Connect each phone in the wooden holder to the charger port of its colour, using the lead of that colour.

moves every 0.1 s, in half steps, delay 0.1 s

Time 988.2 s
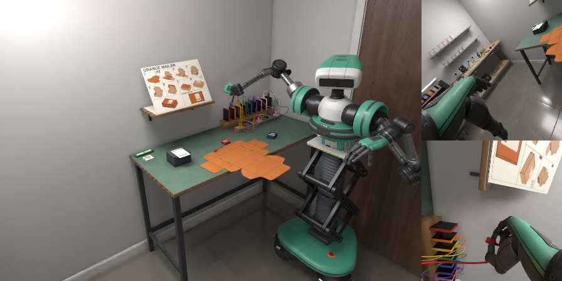C524 R532648764542545579417483554001t518536606i518558607m507546562r490543556l478542551e605601747 L648657530473596497595527512096t515512623i521394624m504394625r487393622l472396602e726686552

R544578591490542477500
R529574594490536480500
R508564596492528484500
R475548596496516489500
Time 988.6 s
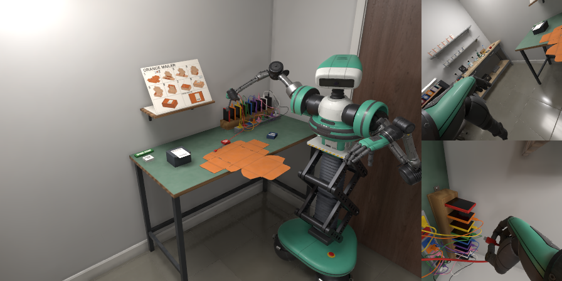C524 R539663783567542561433498574001t518536606i518558607m507546562r490543556l478542551e600607748 L648657530473596497595527512096t515512623i521394624m504394625r487393622l472396602e726686552

R447534598
R436530592500500500500
R440532580502500501500
R454540558
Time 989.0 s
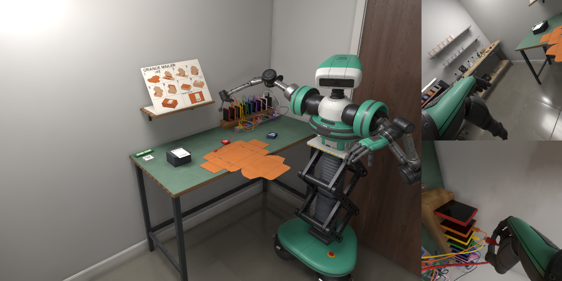C524 R528670801571541558437501577001t518536606i518558607m507546562r490543556l478542551e590621749 L648657530473596497595527512096t515512623i521394624m504394625r487393622l472396602e726686552

R470544540
R482536524
R489524514
Rt501510495i502491496
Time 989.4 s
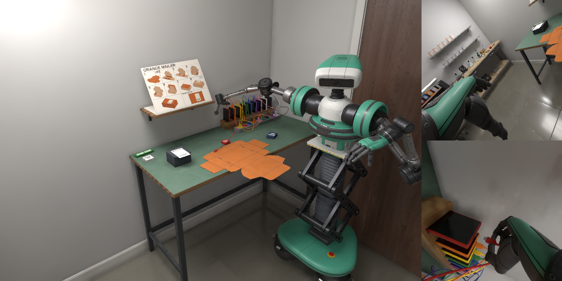C524 R524677808570540558436500577001t518536606i518558607m507546562r490543556l478542551e586632748 L647657530473596497595527512096t515512623i521394624m504394625r487393622l472396602e726686552

R497502500t500506497i501494498
Rt500505498i500495498
Ri500495498
hold
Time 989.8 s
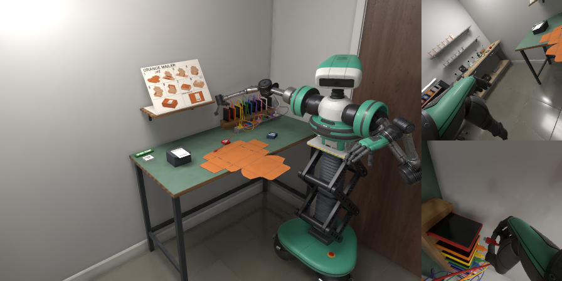C524 R523678808570540559436500577001t517536606i518559608m507546562r490543556l478542551e586633748 L648657530473596497595527512096t515512623i521394624m504394625r487393622l472396602e726686552

R500500500
R497508498495502496500
R500516497493504492500t501504498
R501518498495504494500
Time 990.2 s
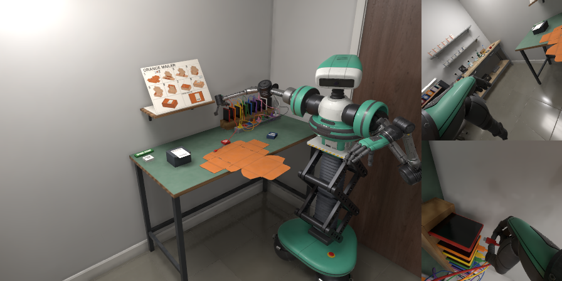C524 R523679807572540557437503578001t517536606i518559608m507546562r490543556l478542551e585637748 L648657530473596497595527512096t515512623i521394624m504394625r487393622l472396602e726686552

R500514500i501496498
R500510500t500504498m500499501
R500508500
R500504500
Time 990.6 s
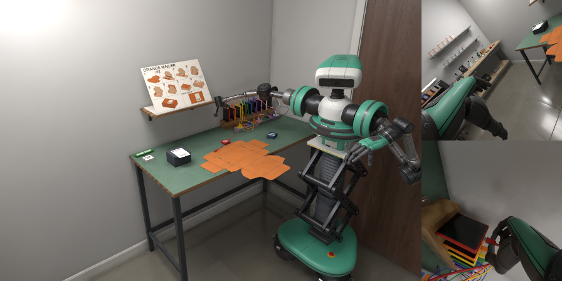C524 R523682807573540556438504578001t517536606i518559608m507545563r490543556l478542551e585640748 L648657530473596497595527512096t515512623i521394624m504394625r487393622l472396602e726686552

R500506500
R502506501t501505498i501495497
Rt501506497i501494496
R498502499t501507497i501493496
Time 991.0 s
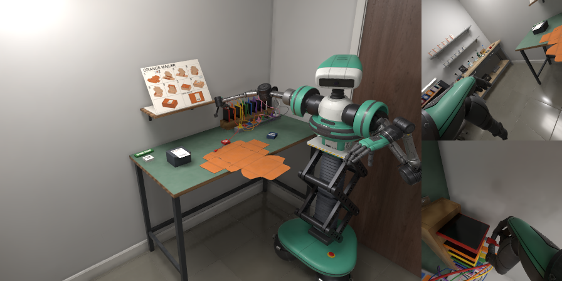C524 R524682807573540556438504578001t517536606i518559608m507545563r490543556l478542551e585640748 L648657530473596497595527512096t515512623i521394624m504394625r487393622l472396602e726686552

R497502498t502508496i502492496
R498504499t502509496i502491496
R502504501
hold
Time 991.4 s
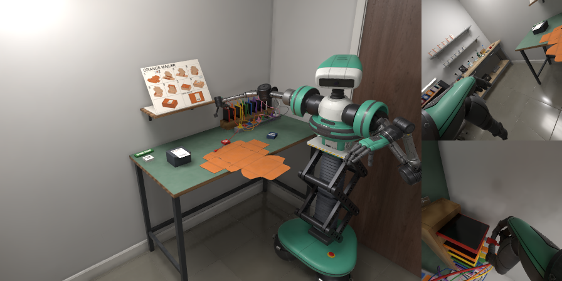C524 R523682807573540556438504578001t517536605i519559608m507545563r490543556l478542551e585640748 L648657530473596497595527512096t515512623i521394624m504394625r487393622l472396602e726686552

hold
R498504499
hold
hold
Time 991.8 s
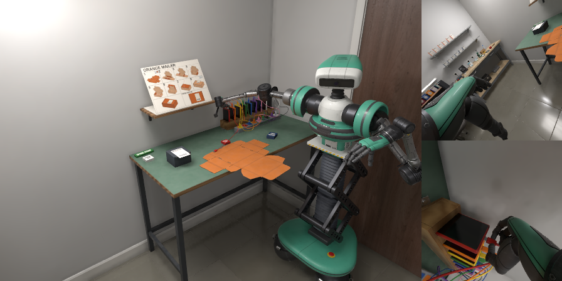C524 R523682807573540556438504578001t517536606i519559608m507545563r490543556l478542551e585640748 L648657530473596497595527512096t515512623i521394624m504394625r487393622l472396602e726686552

hold
hold
R500498500502500497500t503510496i501490495
R500494503505500494500t503510495
R501494506507500490500
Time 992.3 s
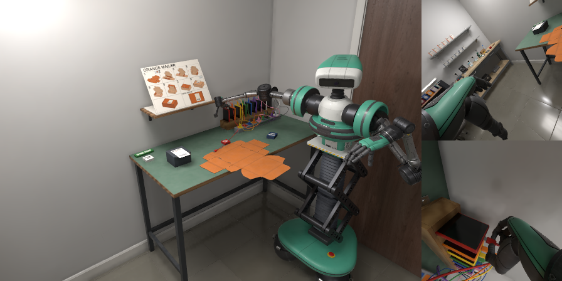C524 R523682807573538556438504578000t518536606i518559607m507545563r490543556l478542551e585642748 L648657530473596497595527512096t515512623i521394624m504394625r487393622l472396602e726686552

R502498504507500490500t501507497i501493497m500501499
Rt500504498i501496498
hold
hold
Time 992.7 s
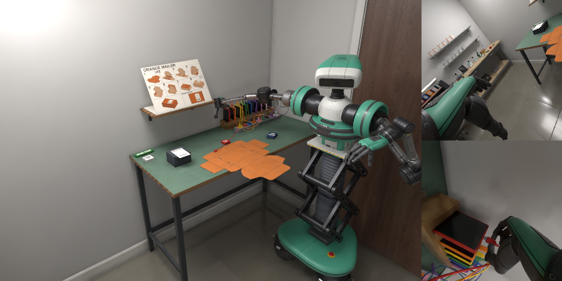C524 R524681808575533558438504578001t518536606i518559608m507546562r490543556l478542551e584645747 L648657530473596497595527512096t515512623i521394624m504394625r487393622l472396602e726686552

R501500498
hold
R501502498
hold
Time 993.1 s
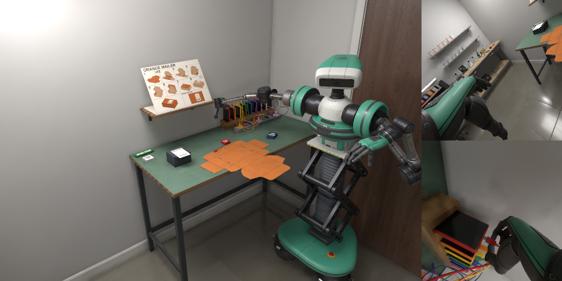C524 R524681808575533558438504578001t518536606i519559608m507546562r490543556l478542551e584644747 L648657530473596497595527512096t515512623i521394624m504394625r487393622l472396602e726686552

R500504500m500499501
R500506500
hold
R502504501t501505498i501494497
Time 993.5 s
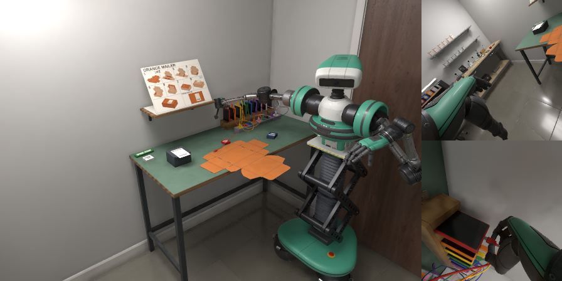C524 R524682808575533558438504578001t517536606i518559608m507545563r490543556l478542551e584645747 L648657530473596497595527512096t515512623i521394624m504394625r487393622l472396602e726686552

R500504500t501506498
R497502498t501507497i501493496
R498502499t501508497i501492496
Rt502509496i502491495
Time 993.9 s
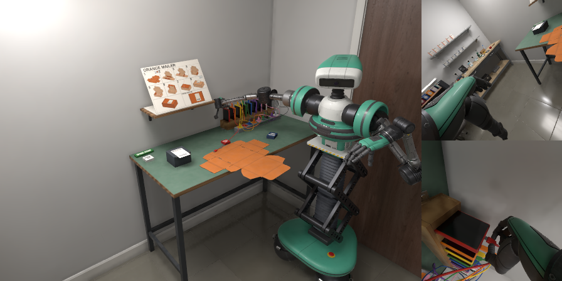C524 R524682808575533558438504578001t517536606i518559607m507545563r490543556l478542551e584645747 L648657530473596497595527512096t515512623i521394624m504394625r487393622l472396602e726686552

hold
hold
hold
R500500500t502510495i502489494
R500498500t502511495
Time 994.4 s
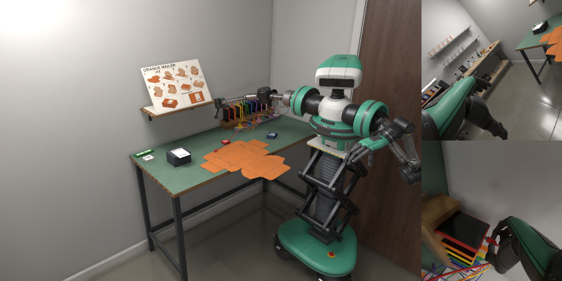C524 R524682808575533558438504578000t518536606i519559607m507545563r490543556l478542551e584645747 L648657530473596497595527512096t515512623i521394624m504394625r487393622l472396602e726686552

R499498502504500495500
R502498501507500490500t501511494i500488493
R500500500506500492500t501509495i499489494
Rt502508496i500490495m500501499
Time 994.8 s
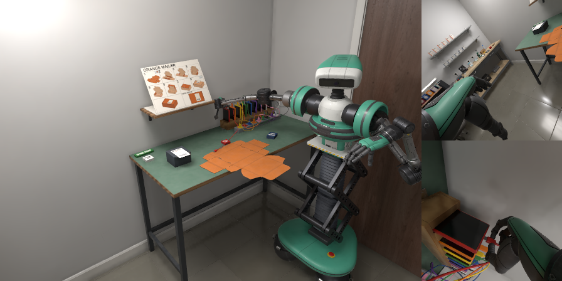C524 R524681808576528558438504578000t518537606i519559607m507545563r490543556l478542551e584648746 L648657530473596497595527512096t515512623i521394624m504394625r487393622l472396602e726686552

R500498500t502505498i501495498
Rt502504498
Rt501504498
R500502500i501496498
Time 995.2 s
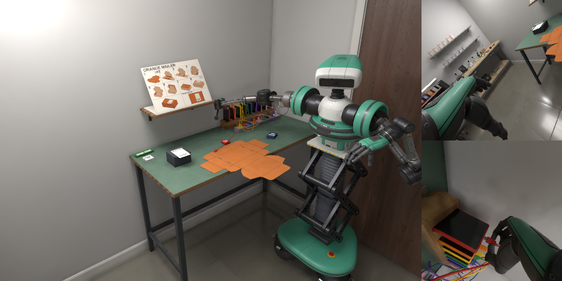C524 R524681808576527559438504578001t518536606i518559608m507546562r490543556l478542551e584648746 L648657530473596497595527512096t515512623i521394624m504394625r487393622l472396602e726686552

hold
R500502500495500506500t500504499m500499501
R498500499489500514500r500500501
R497498498487500518500l501500501
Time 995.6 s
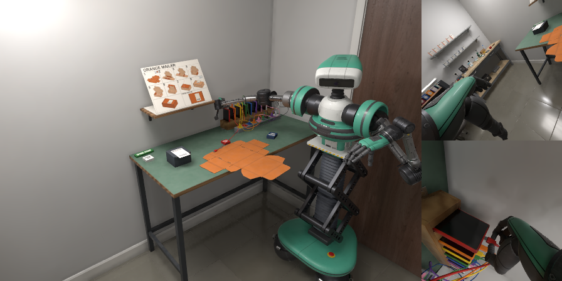C524 R524682808575531558438504578001t518535606i519559608m507545563r490543556l478542551e584645747 L647657530473596497595527512096t515512623i521394624m504394625r487393622l472396602e726686552

R498500496487500518500i500497498m500500501e502430501
R500500497490500513500t501504498
Ri500496498m500500501
Ri500496498
